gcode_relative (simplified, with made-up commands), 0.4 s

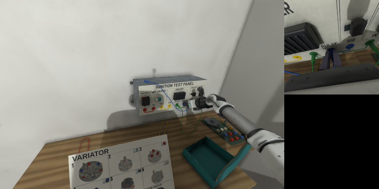R 846 -370 283, 83 17 -53, 20 -98 1, 12. Base. Camera 263 -6 633, 91 -6 -41, -7 -100 0

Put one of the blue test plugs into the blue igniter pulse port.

G91 G1 X4.2 Y0.4 Z0.4 A0.0 B0.2 C0.3 S24.6
M100 (base) -0.3 0.0 0.0
